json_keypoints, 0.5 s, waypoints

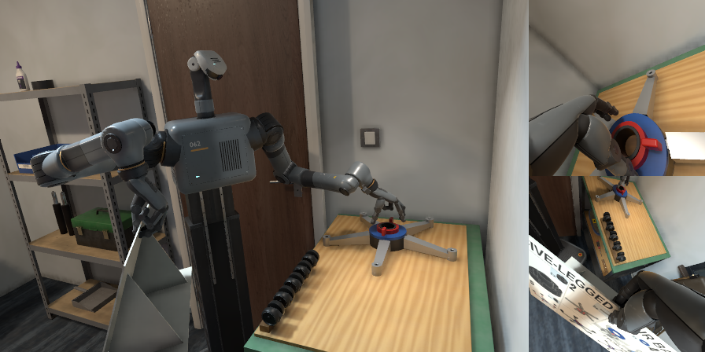R 482 -292 1204, -11 -49 -87, 18 85 -50, 0, tips 17 40 123, 24 53 124, 6 53 124, -14 43 56. L 277 594 933, 0 0 -100, -33 -95 0, 96, tips 17 10 123, 29 -104 124, 6 -104 125, -13 -40 66. Base. Camera 1372 -295 1545, -90 33 -28, 37 92 -10
{"right": {"points": [494.7, -233.1, 1307.5, 480.1, -300.2, 1208.5, 483.8, -283.2, 1198.5], "thumb": [16.7, 39.8, 123.4], "index": [24.0, 52.6, 124.5], "middle": [5.6, 52.9, 124.1], "ring": [-13.6, 43.2, 56.3]}, "left": {"points": [277.1, 593.2, 1053.5, 258.2, 538.8, 933.3, 295.9, 648.5, 933.7], "thumb": [17.0, 9.7, 122.9], "index": [28.8, -103.6, 124.3], "middle": [5.6, -104.3, 124.6], "ring": [-13.1, -40.4, 66.4]}, "base": [0.0, 0.0, 0.000]}

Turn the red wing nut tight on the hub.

{"right": {"points": [494.0, -232.5, 1358.4, 479.3, -299.8, 1259.6, 483.0, -282.9, 1249.6], "thumb": [24.3, 78.7, 100.4], "index": [22.0, 26.0, 108.7], "middle": [5.6, 38.0, 115.3], "ring": [-13.5, 43.3, 56.3]}, "left": {"points": [276.0, 593.2, 1103.7, 257.1, 538.8, 983.5, 294.8, 648.5, 983.9], "thumb": [16.4, 10.4, 122.7], "index": [28.4, -103.6, 124.6], "middle": [5.6, -104.3, 124.7], "ring": [-13.3, -40.7, 66.3]}, "base": [0.1, 0.0, 0.000]}
